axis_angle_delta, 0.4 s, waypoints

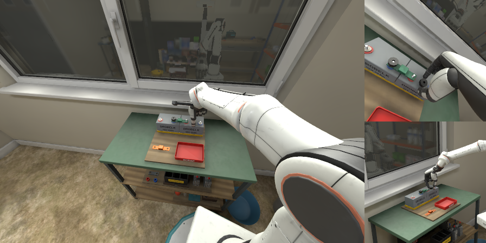R 551 357 129, -1 0 -100, 95 30 -1, 20, tips 21 38 177, 22 95 178, 9 64 92, -14 59 82, -31 58 74. Camera 16 192 644, 66 30 -69, 41 -91 0

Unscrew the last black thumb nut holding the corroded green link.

position: 0.0 0.1 0.8; gripper: 2.3; thumb: 0.0 -0.1 0.0; index: -0.1 0.3 0.0; middle: 0.0 -0.1 1.1; ring: 0.0 -0.1 0.8; little: 0.2 -0.4 0.8
